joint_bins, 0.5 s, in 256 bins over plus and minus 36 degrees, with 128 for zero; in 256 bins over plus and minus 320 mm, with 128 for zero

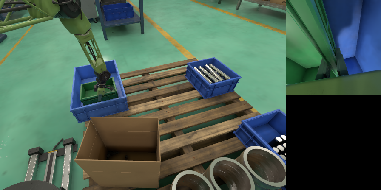R joints -14 90 80 38 26 22, 796 249 201, -24 22 -95, -70 -71 1, 15. Torso joints 542. Camera 310 -453 977, 61 38 -70, 48 -88 -5

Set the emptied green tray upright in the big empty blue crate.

128 139 116 126 129 131 1 128
